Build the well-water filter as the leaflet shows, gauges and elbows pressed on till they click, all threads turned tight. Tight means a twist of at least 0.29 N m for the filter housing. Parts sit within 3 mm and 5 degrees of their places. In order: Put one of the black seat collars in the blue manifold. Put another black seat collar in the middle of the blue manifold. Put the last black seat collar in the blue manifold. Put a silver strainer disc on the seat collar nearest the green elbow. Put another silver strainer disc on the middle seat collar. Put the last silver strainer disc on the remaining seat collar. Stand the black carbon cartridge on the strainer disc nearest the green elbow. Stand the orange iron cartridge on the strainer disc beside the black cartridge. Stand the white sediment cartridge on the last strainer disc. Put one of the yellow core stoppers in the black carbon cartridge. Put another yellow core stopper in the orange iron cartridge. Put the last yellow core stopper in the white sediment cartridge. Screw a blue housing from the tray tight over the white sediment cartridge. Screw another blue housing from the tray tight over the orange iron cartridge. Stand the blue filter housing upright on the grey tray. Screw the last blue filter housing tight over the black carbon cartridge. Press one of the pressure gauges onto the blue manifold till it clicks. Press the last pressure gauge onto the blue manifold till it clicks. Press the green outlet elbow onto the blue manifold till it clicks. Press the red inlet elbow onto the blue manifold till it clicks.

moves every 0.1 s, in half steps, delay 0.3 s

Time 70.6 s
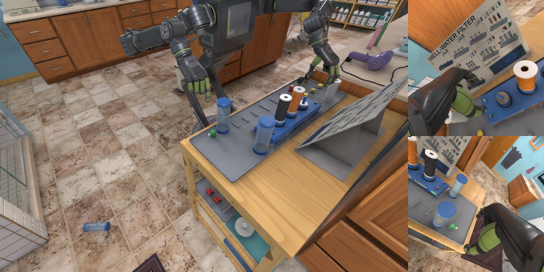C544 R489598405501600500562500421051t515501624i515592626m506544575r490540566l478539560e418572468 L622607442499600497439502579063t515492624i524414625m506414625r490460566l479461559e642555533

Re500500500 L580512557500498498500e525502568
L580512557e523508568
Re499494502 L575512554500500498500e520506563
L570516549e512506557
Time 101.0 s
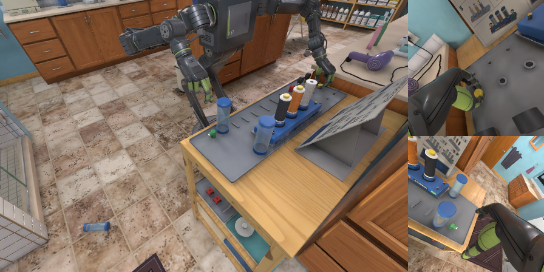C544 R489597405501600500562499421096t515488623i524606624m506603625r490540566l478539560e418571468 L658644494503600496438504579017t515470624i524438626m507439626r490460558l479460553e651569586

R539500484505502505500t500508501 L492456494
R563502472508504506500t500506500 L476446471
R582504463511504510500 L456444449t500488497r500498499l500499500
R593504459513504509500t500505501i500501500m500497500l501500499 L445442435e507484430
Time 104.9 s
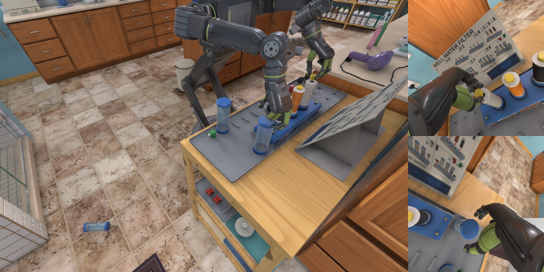C544 R549608379480593530551536422076t515501624i524592626m506592625r490540566l479539560e484545427 L609600436503600495438506578017t516470625i524438625m507439626r490457556l478458551e635551523

R499512504e504498501 L501508504
Re506496501 Lt500488496
hold
L500500502
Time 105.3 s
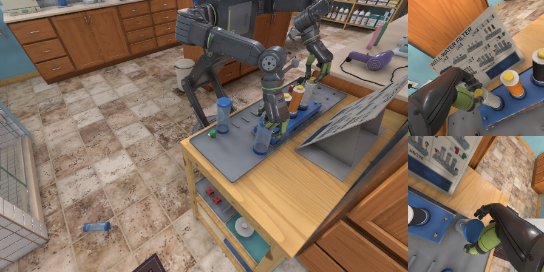C544 R549615379480593530551536422076t515501624i524592626m506592625r490540566l479539560e484547426 L609602436503600495438506579017t516470625i524438625m507439626r490457556l478458551e635553523

R500498502
hold
Rt500505500i500497500m500495500 Lt500490498i500505499m499505498
Rt500513500i500489500m500488500 L501500504500502500500t500496499i500502499m500502499
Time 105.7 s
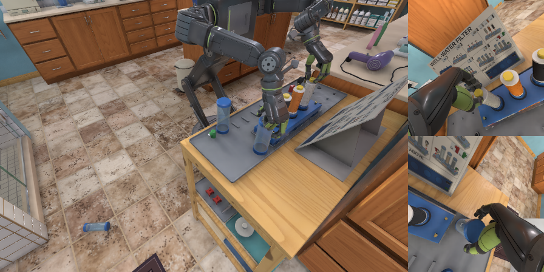C544 R549615379480593530551536422076t515501624i524592626m506592625r490540566l479539560e484547426 L609603436503600495438506579017t515470624i524438625m507439626r490457556l478458551e635553523

R500496502500498500500m500488500 Lt500501500i500499500m500499500
Rt500501500i500490500m500488500 L500500502498502500500t500503500i499497500m500497500
R501498504500502500500t500499500i500501500m501500500 L500498502t500505500i499495500m500495500
Rt500509500i500499500m500499500r500500499l500500499 L501496504500500500500t500512500i500488500m500486500r500501502l500500502
R500494502t501520498i499495499m500497499r500500497l500500497 L501492504t500513500i500491500m500489500r500502506l501502505
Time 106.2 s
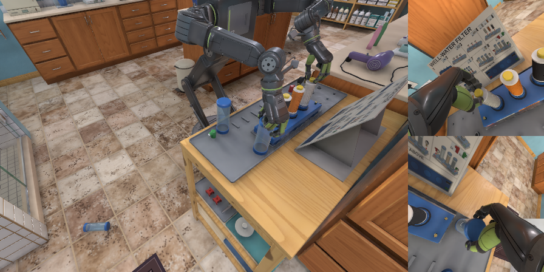C544 R549615379480593530552536423057t515509624i524582626m506581625r490540566l479539560e484547426 L609603436502600494439506579020t515471624i524436626m506437626r490457556l478458551e635553523

R499476502t501522497i499491499m499492498 L504476507t500508500m500494500r500501504l501503504
R501452504t501518498i499490499m500490498r500500497l501500497 L510460514t500501500r500503504l501502504
R507424511t501519497i499486498m500487497r500500497 L530464540t500497500r500502504l500500503
R513404517498498500500r500500497l501501498 L553476565l500500503e540486562
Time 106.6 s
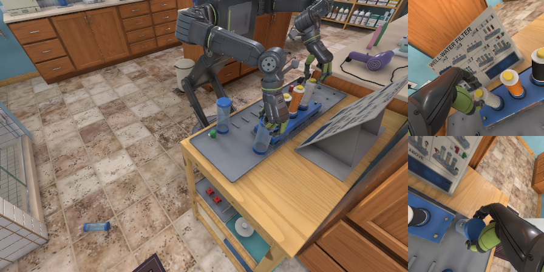C544 R549614379480593530551536422054t515514624i524583626m506582625r490540564l479539557e484547426 L610601436502600494439506579044t515484624i523426626m506425626r490459560l479460555e636552524

R526398529498494500500i499487499r500500497l500500498 L569480578e547490581
R534402537500492500500i499488499l500500498 L569482580502500501500r500499502e541494583
R536406538500492500500r500501497l500500498 L569484580l500500501
R536406538500492500500 L567484578
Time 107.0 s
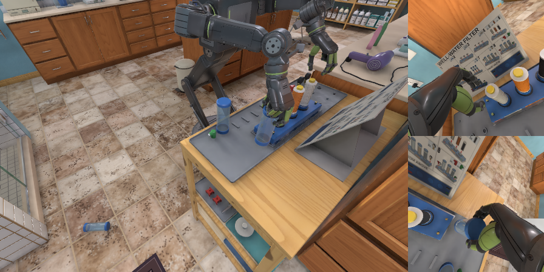C544 R551598381480593529552536422053t515514624i524582625m506581625r490540561l479540555e485539428 L618595446503600494439506579041t515481624i523426626m506425626r490461564l478461558e644549537

R539408540500492500500 L567484578502498500500
R542412545500492502500r500501499l500501499 L567482578
R553436557500490502500 L567482578e510498590
R566464568500486500500e547476517 L567482580502500500500
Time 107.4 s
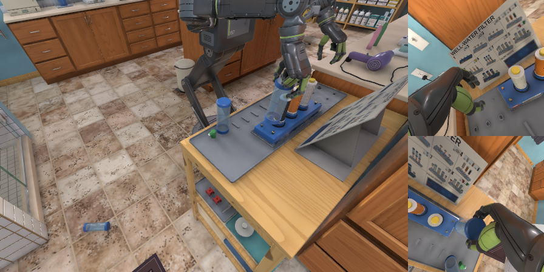C544 R561575390478594528558535426053t515514624i524582625m506581625r490541558l479540552e491530431 L635591465502600495439505579041t515481624i523426626m506425626r490460566l478461560e651550557

R572486573500484500500r499501499l500501499e549484515 L567482578
R574494574498484500500e553488516 L566482576502500500500
R576502574500484500500e558494519 L564484575
R574500574500484500500 L560484568502498500500
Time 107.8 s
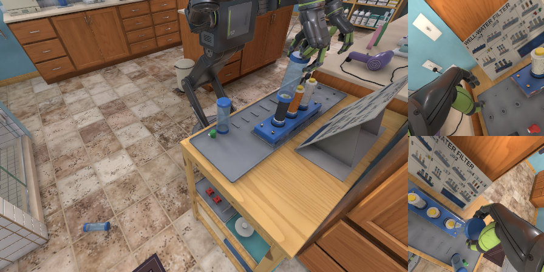C544 R572566402475593526563536432053t515514624i524582625m506581625r490542557l478541552e501524435 L648588481502600496439505579041t515481624i523426626m506425626r490460566l478461560e652550578

R574498574500482500500 L546488554
R574496574500482498500 L530490538
R569498570500484498500 L513494519
R563500565500486500500
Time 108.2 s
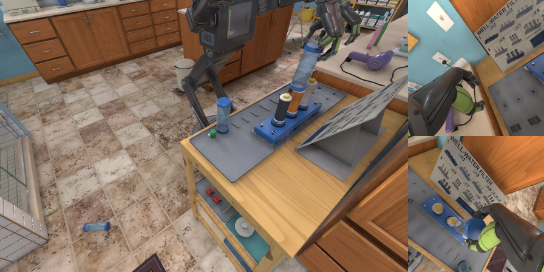C544 R590566418471593522571536440053t515514624i524582625m506581625r490542556l478542551e514523440 L662585496502600497438504578041t515481624i523426626m506425626r490460566l478461560e650552594

R548500552500490500500
R532498537500492498500
R515496519
hold
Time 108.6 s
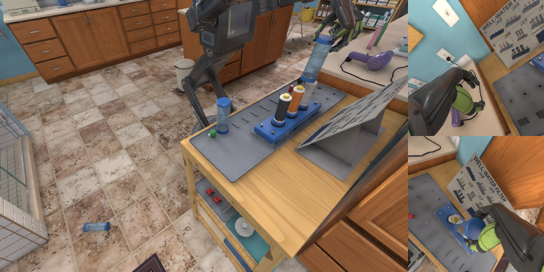C544 R606566434469593518578536449053t515514624i524582625m506581625r490542556l478542551e527524446 L665585500502600497438503578041t515481624i523426626m506425626r490460566l478461560e649553596

hold
hold
hold
hold
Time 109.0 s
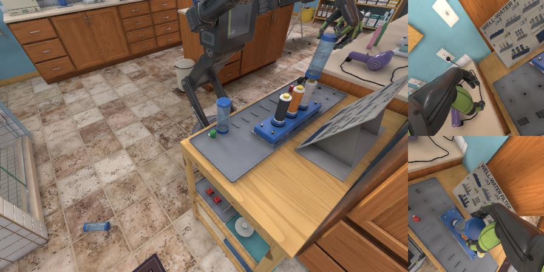C544 R609566436469594517580535451053t515514624i524582625m506581625r490542556l478542551e529524447 L665585500502600497438503578041t515481624i523426626m506425626r490460566l478461560e649553596

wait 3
R494498499 L496496499
R491498498 L493496498
hold
hold
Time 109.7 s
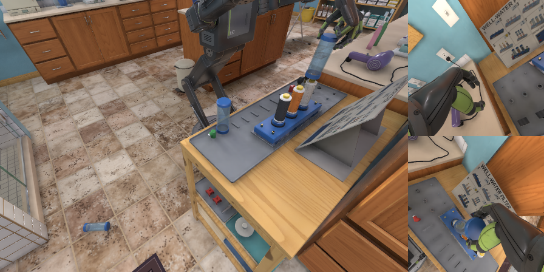C544 R608566436469594517580535451053t515514624i524582625m506581625r490542556l478542551e529524447 L665585500502600497438503578041t515481624i523426626m506425626r490460566l478461560e649553595

hold
R497502503495500495500
R497512503492500492500
R494526501
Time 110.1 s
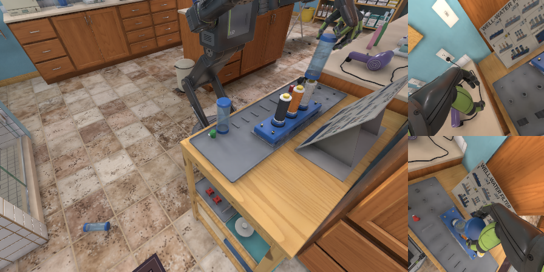C544 R608566436469594517580535451053t515514624i524582625m506581625r490542556l478542551e528524447 L664584500502600497438503578041t515481624i523426626m506425626r490460566l478461560e649553595

R496540499e494510491
R498556499
R498568500
R496580499
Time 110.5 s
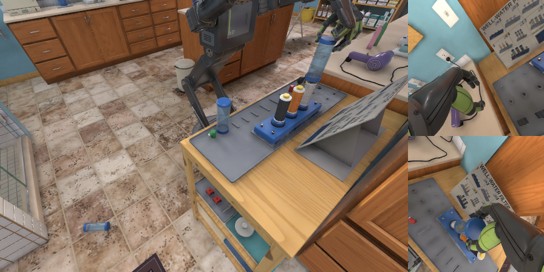C544 R608572436473595514581530449053t515514624i524582625m506581625r490542556l478542551e525524444 L664584500502600497438503578041t515481624i523426626m506425626r490460566l478461560e649553595

R496582499
R496570501
R496552501500500498500
R496534501
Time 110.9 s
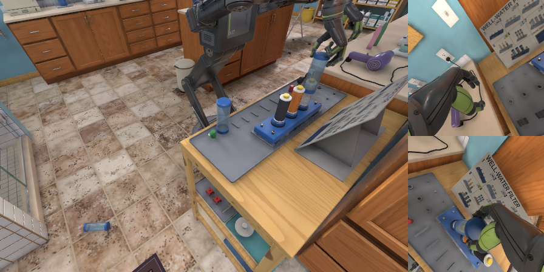C544 R608587436472595514581531449053t515514624i524582625m506581625r490542556l478542551e525531441 L665585500502600497438503578041t515481624i523426626m506425626r490460566l478461560e649553595

R498522500
R498516499
R498514499
R496508501
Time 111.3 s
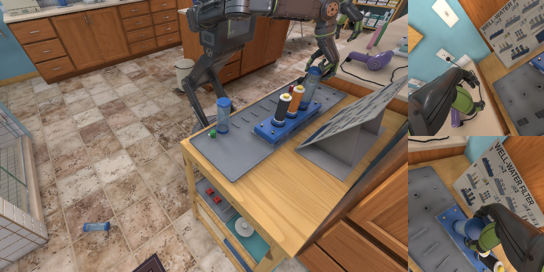C544 R608599436473595514581530449053t515514624i524582625m506581625r490542556l478542551e525535439 L665585500502600497438503578041t515481624i523426626m506425626r490460566l478461560e649553595

hold
hold
R496500501500518500500t503521497r500501499
R496500499500540500500
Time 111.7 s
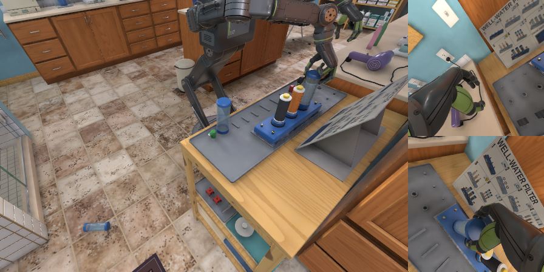C544 R608601436474595514581530449053t515513624i524581625m506580625r490542556l478542551e525536439 L664584500502600497438503578041t515481624i523426626m506425626r490460566l478461560e649553595

R495500497500562500500e517482518
R493500496500582498500
R493500496500598498500
R491500496500608498500
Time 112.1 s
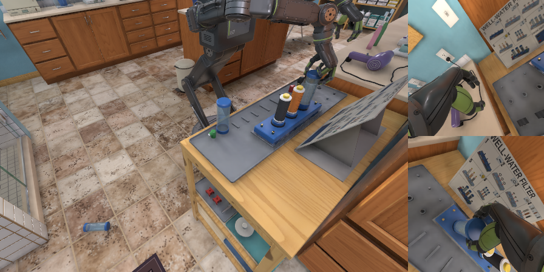C544 R608601436477595519569530434053t515513624i524581625m506580625r490543556l478542551e526534441 L665585500502600497438503578041t515481624i523426626m506425626r490460566l478461560e649553595

R491498496500610498500
R491498498500612498500e541500533
R491498498500612498500e542512529
R492498502500612498500e536546512
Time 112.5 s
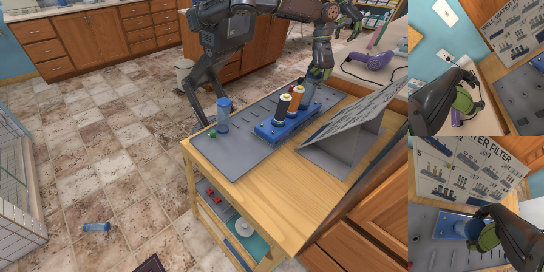C544 R607601436497595530504530405053t515513624i524581625m506580625r490543556l478542551e533532446 L665584500502600497438503578041t515481624i523426626m506425626r490460566l478461560e649553595

R493498504500612498500e533574500
R491498504500612498500e530574503
R491500504501612498500t504521497i498490499e530550513
R491498506501612498500
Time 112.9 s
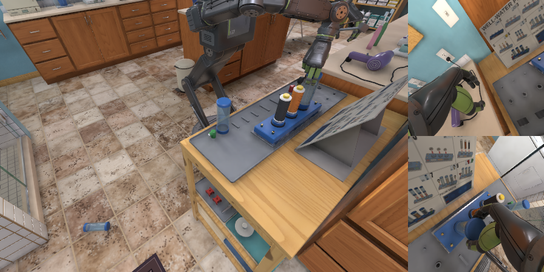C544 R607602436520595522431530434053t514513624i524581625m506580625r490543556l478542551e540540449 L665585500502600497438503578041t515481624i523426626m506425626r490460566l478461560e649553595

R493498506500612498500
R493498506501612496500
R495498505501612496500
R495498505501612496500
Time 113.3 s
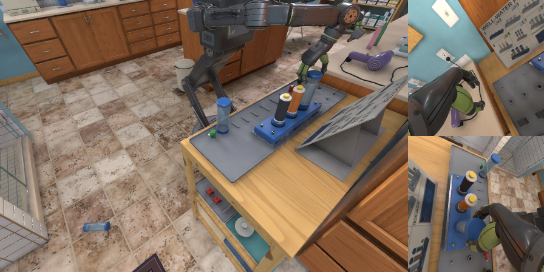C544 R607602436529596499405529508053t516512624i524581625m506580625r490543556l478542551e546548452 L665585500502600497438503578041t515481624i523426626m506425626r490460566l478461560e649553595

R497500505499612496500
R497500505499612496500
R499500502499612494500
R499500502499612494500
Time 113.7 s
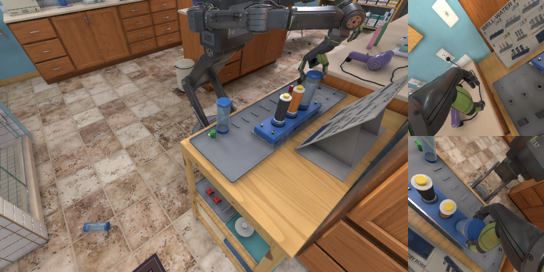C544 R607602436516595475451530582053t515511624i524580625m506579625r490543556l478542551e545550450 L665585500502600497438503578041t515481624i523426626m506425626r490460566l478461560e649553595

R499500502499612496500
R500500500499612496500
R500500498497612497500t506523497i499492499m501491498
R498500499497610497500
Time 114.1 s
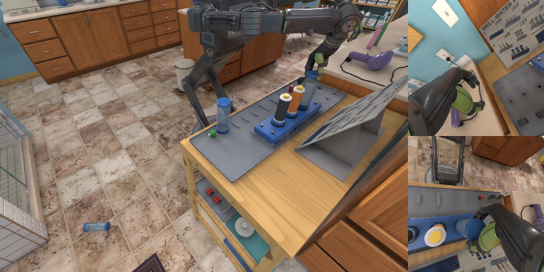C544 R608602436491595471530530590054t513511624i523580625m505580625r490543556l478542551e535550442 L665585499502600497438503578041t515481624i523426626m506425626r490460566l478461560e649553595

R498500499498602499500e471464491
R498500499498588499500
R496500499498562499500t506521497i498489499m500489498
R497502505500534500500e504452517
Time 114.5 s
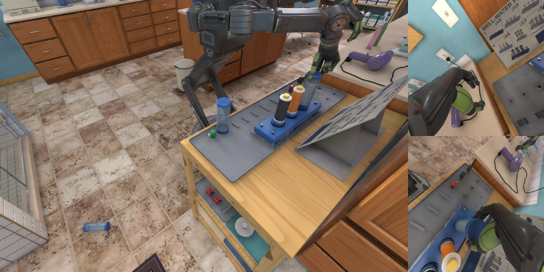C544 R608602436475595484583530547053t514513624i524581625m506581625r490543556l478542551e527544437 L664584500502600497438503578041t515481624i523426626m506425626r490460566l478461560e649553595

R497500503500522500500e518420539
R496500499498520500500e519424545
R496498499498514500500
Rt502521497i499489499
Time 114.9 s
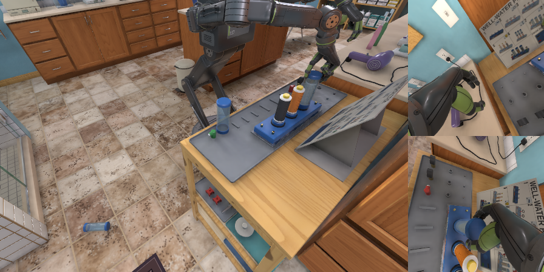C544 R608602436470595496595530508053t516513624i523582625m505581625r490543556l478542551e526532441 L664584499502600497438503578041t515481624i523426626m506425626r490460566l478461560e649553595

hold
hold
R496498501500502500500t500517498i499491499m501491498
R496500501t500506500i500496500m500497500
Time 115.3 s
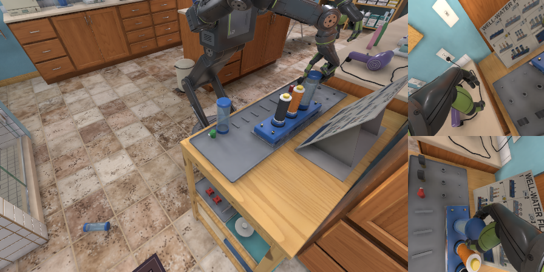C544 R608602436470595497595530501053t517513624i523582625m505580625r490543556l478542551e527527444 L665585500502600497438503578041t515481624i523426626m506425626r490460566l478461560e649553595

Rt500499500i500501500m500501500
R496498501t500497500i500503500m500503500
R496496501t501496500i500505500m500505500
R496488501t500491500i500509500m500509500r500499502l500499501e507490511
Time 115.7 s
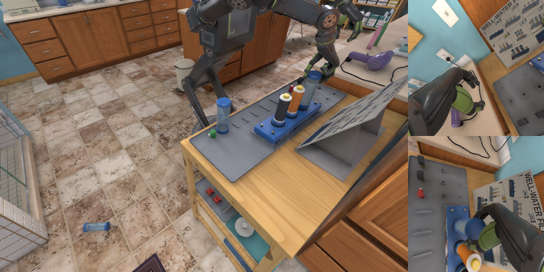C544 R608602436470595498595530501056t517511624i523583625m505582625r490543556l478542551e527526445 L665584500502600497438503578041t515481624i523426626m506425626r490460566l478461560e649553595

R500458500501498504500t499493500i500506500m501507500r500498506l501498505e510488514
R506434501503492505500t498496500i500502500r500499504l500499504e514494513
R504446501503478503500r500499506l500499503
R499470504500462502500r500499505l500500502
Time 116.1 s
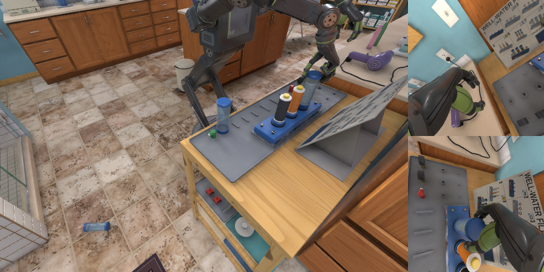C544 R608598436469595498595531502072t517504624i523591625m505590625r490542558l478540553e528525446 L665585500502600497438503578041t515481624i523426626m506425626r490460566l478461560e649553595

R495488505500442502500r500499505
R494496508500422502500r500500502l501500502
R492500508500406502500r500500501
R492498508500396502500l500500502
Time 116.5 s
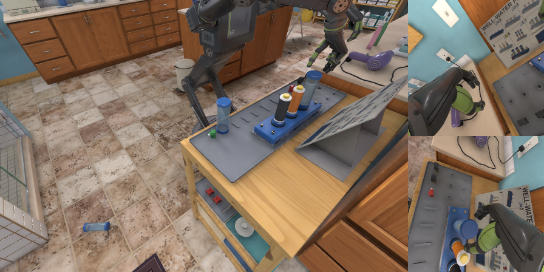C544 R609590436470594487587533536073t515503624i523591625m506591625r490540565l478540557e530527446 L665584500502600497438503578041t515481624i523426626m506425626r490460566l478461560e649553595

R489498507499394502500l500500502
R489498507499394502500
R489498505501392504500e543542524
R488498501501392504500e541548523
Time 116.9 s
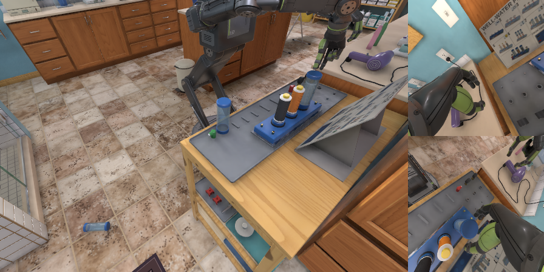C544 R608590437488594469536533587073t515503624i523591625m506591625r490540566l478540559e536535447 L665585500502600497438503578041t515481624i523426626m506425626r490460566l478461560e649553595

R485500498499394504500
R487500497499394502500
R489498497499394502500
R488496495499392502500
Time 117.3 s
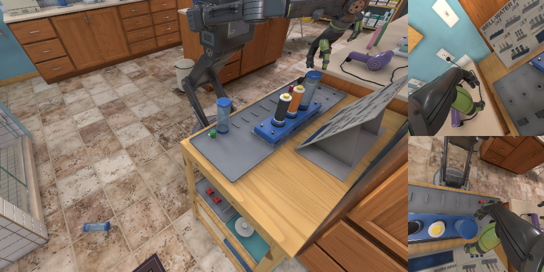C544 R607591437513595470461533586073t515503624i523591625m506591625r490540566l478539559e543542451 L665585500502600497438503578041t515481624i523426626m506425626r490460566l478461560e649553595

R490496494499392502500
R494498491501394504500
R496500491501394504500
R498498490500394502500
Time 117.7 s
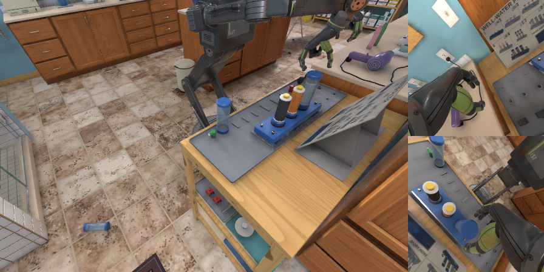C544 R606590436531594489410533529073t515503624i523591625m506591625r490540566l478539559e544540452 L664584500502600497438503578041t515481624i523426626m506425626r490460566l478461560e649553595

R500498490500394502500
R500498492499394502500e476478487
R501498496499392502500
R503498495500392502500
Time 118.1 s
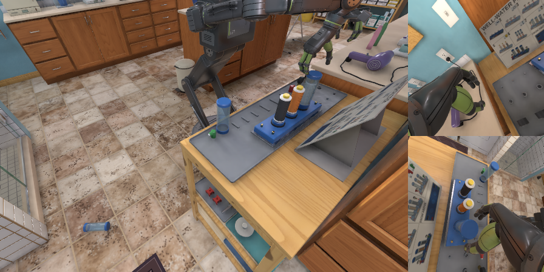C544 R607591435528595516417532455073t515503624i523591625m506591625r490540566l478539559e540538449 L665585500502600497438503578041t515481624i523426626m506425626r490460566l478461560e649553595

R505498497501394504500
R506498499501394504500
R506498501500392502500
R505498503500394502500
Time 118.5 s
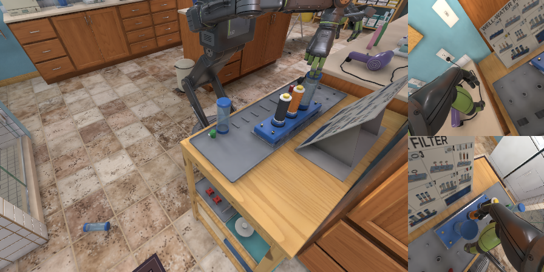C544 R607591435511595530467532411073t515503624i523591625m506591625r490540566l478539559e533535445 L664584500502600497438503578041t515481624i523426626m506425626r490460566l478461560e649553595

R505498505500394502500
R503502505500394502500
R503510505502402501500
R501520506502414500500
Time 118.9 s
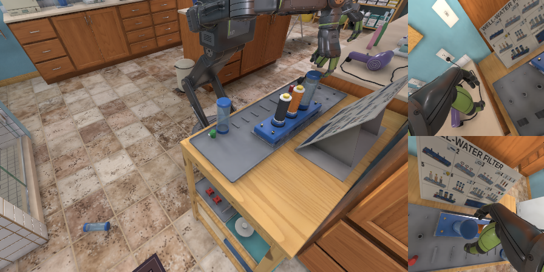C544 R608590435484595529543533416073t515503624i523591625m506591625r490540566l478539559e528537440 L664584500502600497438503578041t515481624i523426626m506425626r490460566l478461560e649553595

R499534506500432500500
R497542505500452500500
R497534503500476500500
R496520501
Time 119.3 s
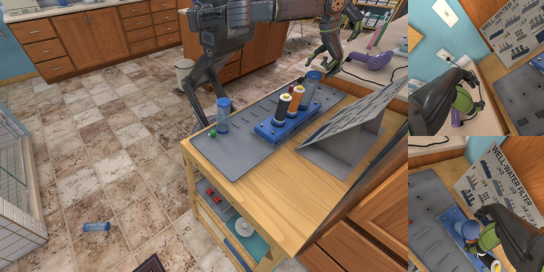C544 R609595435470594514585533459073t515503624i523591625m506591625r490540566l478539559e526543437 L665585500502600497438503578041t515481624i523426626m506425626r490460566l478461560e649553595

R496508501
R498500500500500500500
R498498500
hold
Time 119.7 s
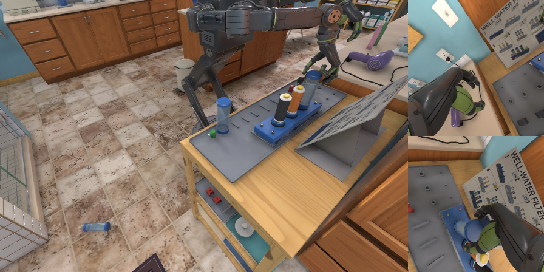C544 R608601435469594510589533469073t515503624i523591625m506591625r490540566l478539559e526547436 L665584500502600497438503578041t515481624i523426626m506425626r490460566l478461560e649553595

Rt500506500i500494500m500494500
Rt500512500i500488500m500488500
R496498499500502500500t500511500i500488500m500488500
Rt499500500i500498500m500496500
Rt500504500m500502500r500500499
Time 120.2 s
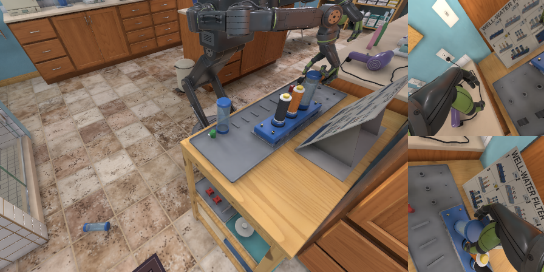C544 R609601435469594510589533469066t515506625i523587625m506587625r490540566l478539559e526547436 L665585500502600497438503578041t515481624i523426626m506425626r490460566l478461560e649553595

Rt500511499i500499500m500499499r500500497l501500498
R498498500500504498500t500516499i500495500m500496499
R498498499500516498500r500500497l501500497
R499498496500530498500t501518498i499492499m500492499r500500497
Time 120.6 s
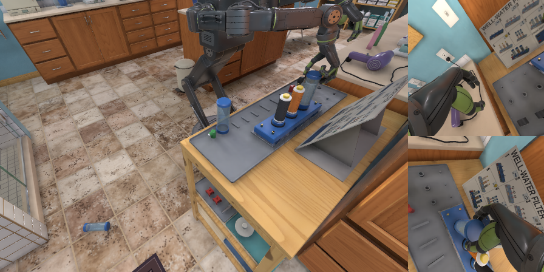C544 R608601435469594511589533468056t515510624i523581625m506581625r490540564l479540558e526547436 L664584500502600497438503578041t515481624i523426626m506425626r490460566l478461560e649553595

R497498495500552500500i499492499r500500497l500500498
R496498493500572500500t502518498r500500497l500500498
R494498493500590498500l500501498
R490498492500604498500r500501497l500501498
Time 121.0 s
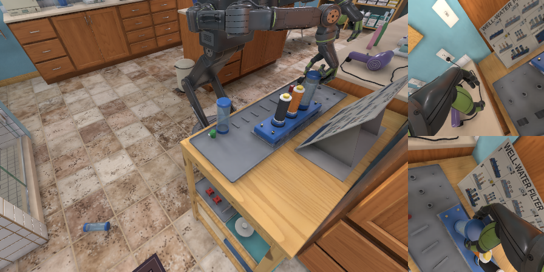C544 R608601435474594520575533443054t515511624i524579625m506580625r490540561l479540555e526545437 L665584500502600497438503578041t515481624i523426626m506425626r490460566l478461560e649553595

R488498495500610498500l500501498
R488496495498612499500
R487496497498612499500r500501499l500501498
R485496499500612498500
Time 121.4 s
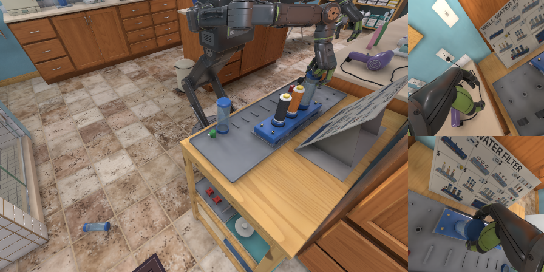C544 R608601435492594532523533409054t515511624i524579625m506580625r490541558l478541553e529542439 L665585500502600497438503578041t515481624i523426626m506425626r490460566l478461560e649553595

R486496501500612498500
R486496503500612498500r499501499
R487496505500612498500
R489496507500610498500
